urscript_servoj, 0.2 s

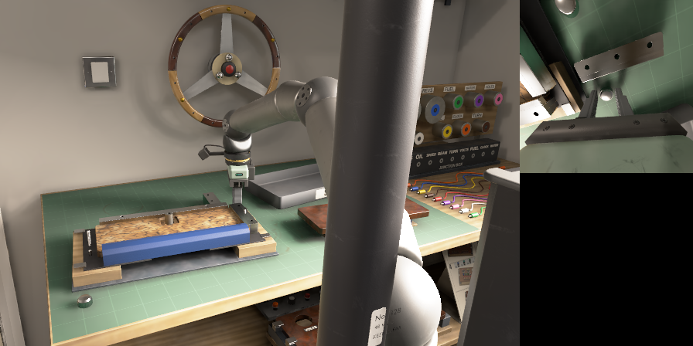R joints 22 57 29 61 -26 68 -66, 704 -96 869, 0 0 -100, 94 -33 0, 32. Torso joints 468. Base. Camera -284 346 1333, 84 -43 -32, -45 -89 2
servoj([0.3896, 0.9946, 0.5073, 1.0689, -0.4517, 1.1819, -1.1493])
rq_move(181)
set_torso([0.468])
set_base([0.000, 0.000, 0.0000])

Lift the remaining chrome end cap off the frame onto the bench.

servoj([0.3960, 0.9559, 0.5169, 1.0765, -0.4416, 1.2126, -1.0985])
rq_move(153)
